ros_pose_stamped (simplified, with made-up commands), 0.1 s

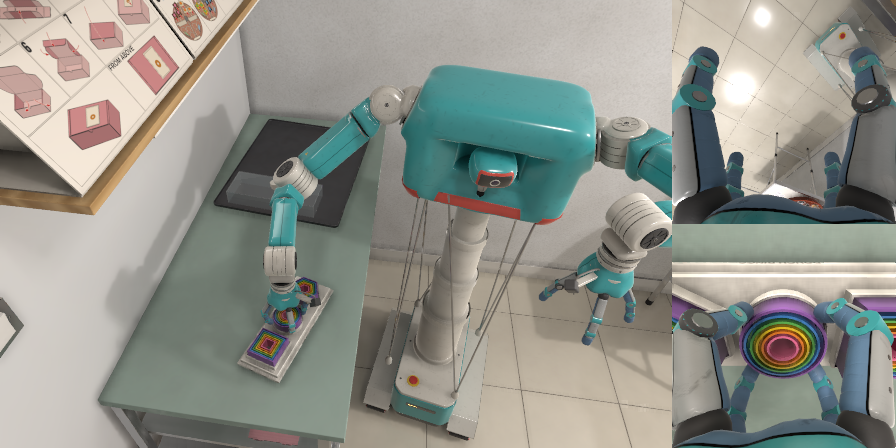R 474 -402 903, 0 1 -100, 63 -78 0, 71, tips 0 -43 123, 42 0 123, 0 41 123, -42 0 123. L 474 213 1222, 0 0 -100, 0 -100 0, 126, tips 0 73 123, 73 0 123, 0 -73 123, -73 0 123. Base. Camera 1115 -58 1929, -68 -23 -69, -32 95 1
right_pose: {position: {x: 0.4740, y: -0.4023, z: 0.9027}, orientation: {x: -0.943, y: -0.333, z: -0.002, w: 0.003}}
right_gripper: {position: 0.0705}
right_thumb: {thumb_x: 0.0000, thumb_y: -0.0425, thumb_z: 0.1231}
right_index: {index_x: 0.0417, index_y: 0.0000, index_z: 0.1231}
right_middle: {middle_x: 0.0000, middle_y: 0.0414, middle_z: 0.1231}
right_ring: {ring_x: -0.0422, ring_y: 0.0000, ring_z: 0.1233}
left_pose: {position: {x: 0.4740, y: 0.2131, z: 1.2220}, orientation: {x: -1.000, y: -0.001, z: 0.001, w: 0.000}}
left_gripper: {position: 0.1261}
left_thumb: {thumb_x: 0.0000, thumb_y: 0.0727, thumb_z: 0.1231}
left_index: {index_x: 0.0728, index_y: 0.0000, index_z: 0.1231}
left_middle: {middle_x: 0.0000, middle_y: -0.0728, middle_z: 0.1231}
left_ring: {ring_x: -0.0727, ring_y: 0.0000, ring_z: 0.1231}
base: {forward: 0.0000, left: 0.0000, turn_left: 0.000}

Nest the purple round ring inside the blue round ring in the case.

right_pose: {position: {x: 0.4739, y: -0.4027, z: 0.9073}, orientation: {x: -0.943, y: -0.333, z: -0.002, w: 0.003}}
right_gripper: {position: 0.0761}
right_thumb: {thumb_x: 0.0000, thumb_y: -0.0460, thumb_z: 0.1231}
right_index: {index_x: 0.0451, index_y: 0.0000, index_z: 0.1231}
right_middle: {middle_x: 0.0000, middle_y: 0.0448, middle_z: 0.1231}
right_ring: {ring_x: -0.0457, ring_y: 0.0000, ring_z: 0.1233}
left_pose: {position: {x: 0.4741, y: 0.2130, z: 1.2220}, orientation: {x: -1.000, y: -0.001, z: 0.001, w: 0.000}}
left_ring: {ring_x: -0.0728, ring_y: 0.0000, ring_z: 0.1231}
base: {forward: 0.0001, left: -0.0001, turn_left: 0.000}
